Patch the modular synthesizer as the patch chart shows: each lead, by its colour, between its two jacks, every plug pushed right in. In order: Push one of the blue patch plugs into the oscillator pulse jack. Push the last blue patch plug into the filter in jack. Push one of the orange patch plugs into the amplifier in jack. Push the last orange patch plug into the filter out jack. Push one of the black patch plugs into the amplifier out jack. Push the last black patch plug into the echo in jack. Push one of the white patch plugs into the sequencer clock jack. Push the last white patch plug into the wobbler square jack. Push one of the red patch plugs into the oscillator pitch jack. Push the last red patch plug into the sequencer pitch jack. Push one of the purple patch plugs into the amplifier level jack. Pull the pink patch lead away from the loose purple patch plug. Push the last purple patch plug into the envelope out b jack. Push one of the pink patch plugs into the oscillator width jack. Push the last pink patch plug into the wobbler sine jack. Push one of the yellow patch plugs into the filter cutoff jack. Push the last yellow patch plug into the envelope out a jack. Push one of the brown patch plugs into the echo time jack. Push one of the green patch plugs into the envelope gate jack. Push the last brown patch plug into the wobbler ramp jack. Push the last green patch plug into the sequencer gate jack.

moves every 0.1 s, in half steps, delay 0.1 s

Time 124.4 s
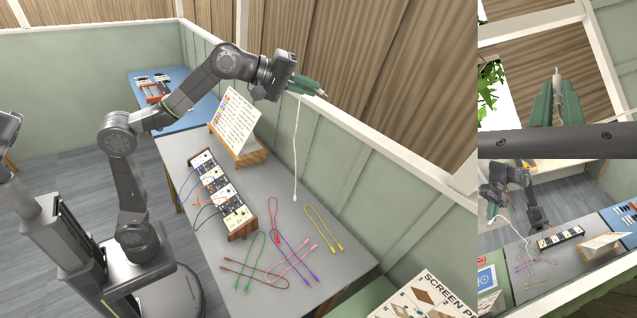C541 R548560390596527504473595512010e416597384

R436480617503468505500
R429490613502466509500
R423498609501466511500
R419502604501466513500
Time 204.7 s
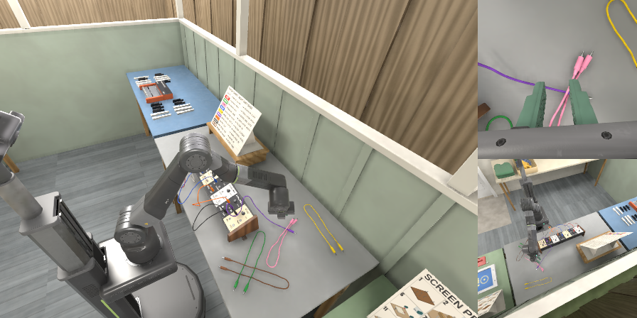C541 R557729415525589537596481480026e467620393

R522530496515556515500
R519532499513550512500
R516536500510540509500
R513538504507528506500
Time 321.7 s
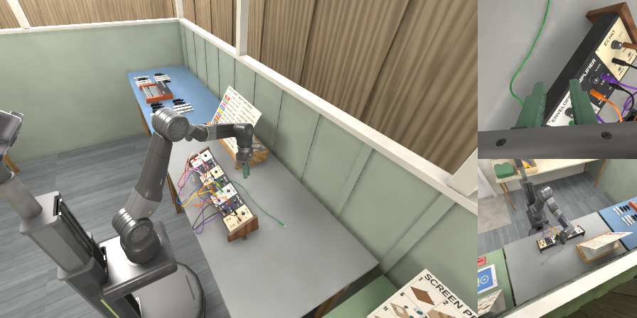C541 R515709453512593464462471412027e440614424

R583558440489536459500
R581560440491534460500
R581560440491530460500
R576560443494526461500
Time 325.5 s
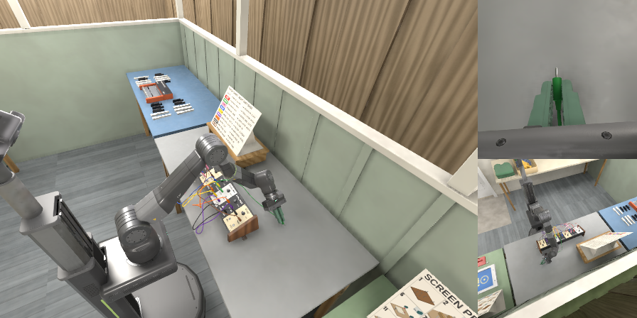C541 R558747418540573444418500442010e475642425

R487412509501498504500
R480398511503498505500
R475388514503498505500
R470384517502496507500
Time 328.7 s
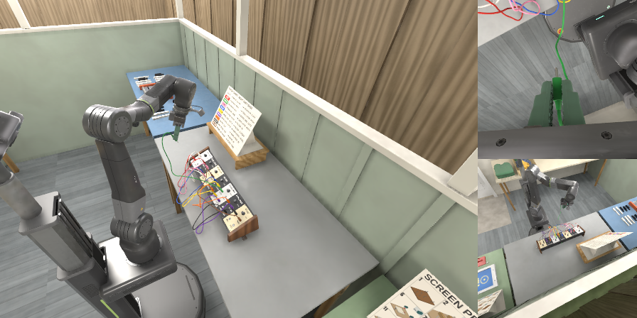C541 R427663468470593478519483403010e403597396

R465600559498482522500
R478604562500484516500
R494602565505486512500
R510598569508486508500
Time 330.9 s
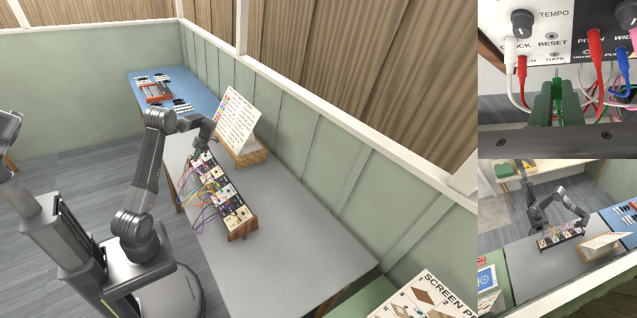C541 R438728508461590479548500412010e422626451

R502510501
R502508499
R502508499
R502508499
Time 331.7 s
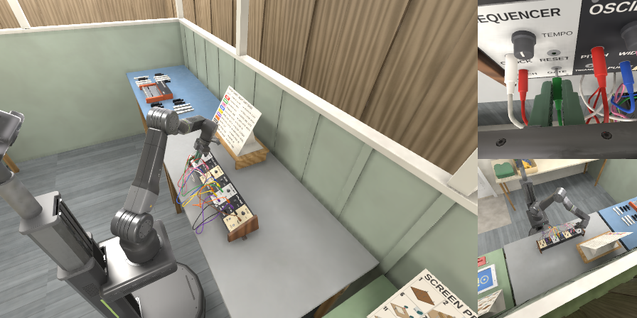C541 R439733509461590479548500412010e423629454

R502512501
R502512501
R504514501
R504518501
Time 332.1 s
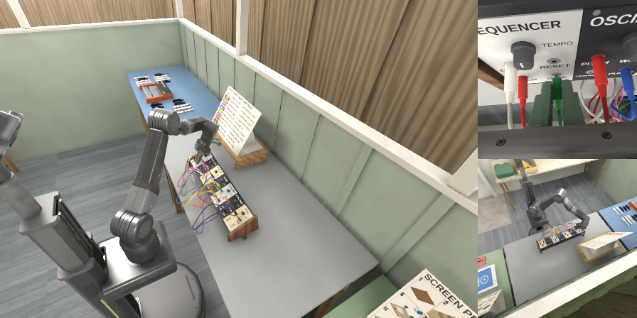C541 R440734510460589479548500412010e424630455

hold
R502510501
hold
hold
R499504498
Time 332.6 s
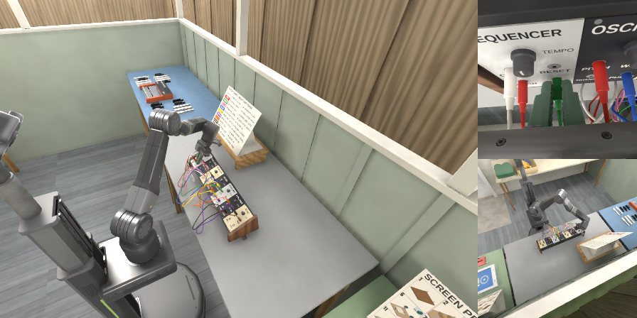C541 R440735510460589478548500412010e425631456

R497498497502500499510
R497498497501500498508
hold
hold
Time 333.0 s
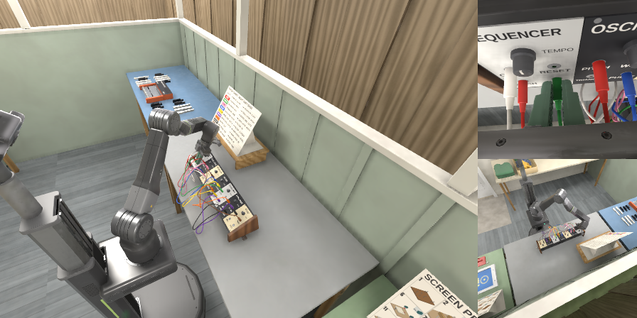C541 R440736510461589479548500412020e424631455

R501494498
R504484499
R510472503
R515456506
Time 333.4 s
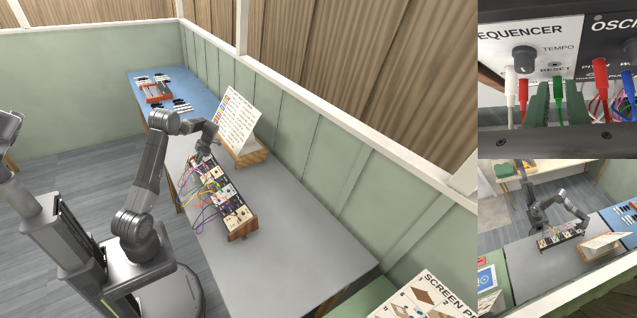C541 R440734510461590479548500412018e424630455

R517442507
R510426503
R501414498500500500508
R493408494
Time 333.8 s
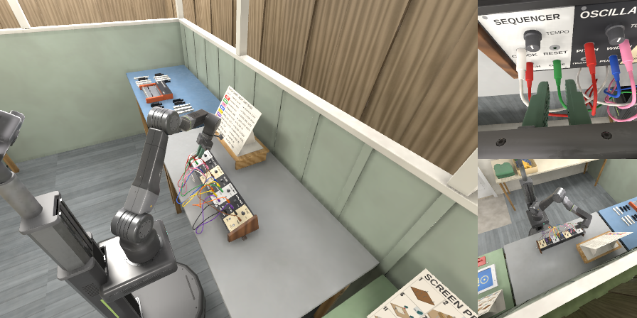C541 R443722512461590479548500412018e424627452

R486414490
R476428483
R468442481
R466456480
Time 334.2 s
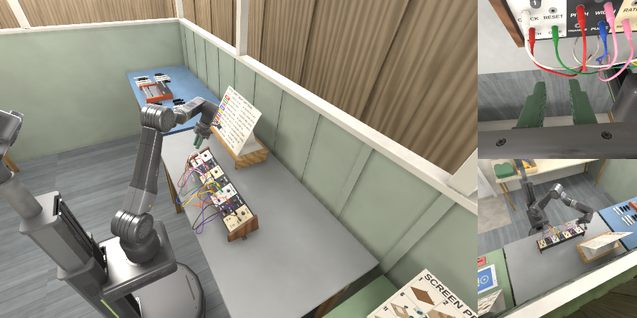C541 R440704510461590479548500412026e421620445

R470472481
R482486489
R493494494
hold
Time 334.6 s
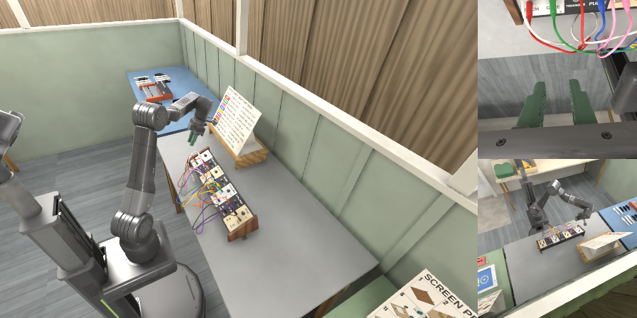C541 R435697507461590479548500412026e417616440

hold
hold
hold
hold
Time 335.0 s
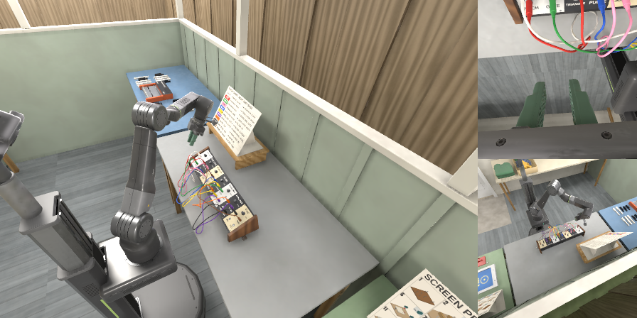C541 R434697507461590479548500412026e417616440

hold
hold
hold
hold
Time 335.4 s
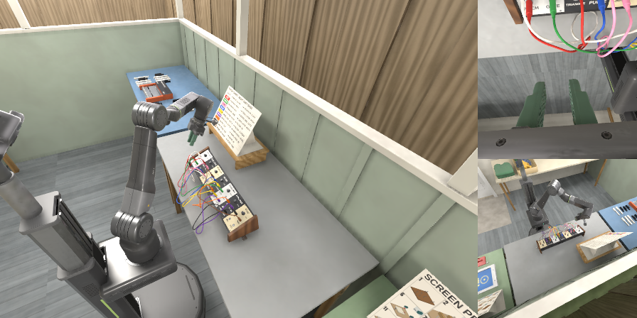C541 R435697507461590479548500412026e417616440

done
